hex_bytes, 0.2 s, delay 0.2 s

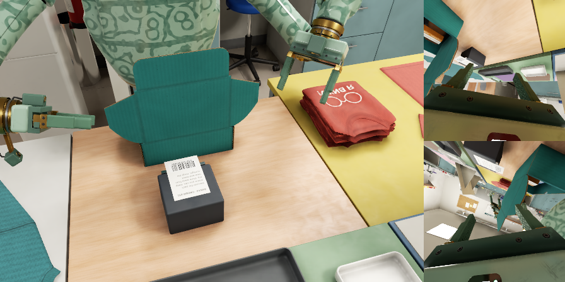R -253 445 535, 96 24 15, -26 57 78, 89. L 192 457 646, -36 75 -55, 84 0 -54, 89. Base. Camera 656, -1 68 73, 100 2 0

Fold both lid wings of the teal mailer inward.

80080080080080080031A79578C838931589AEF31A800800800
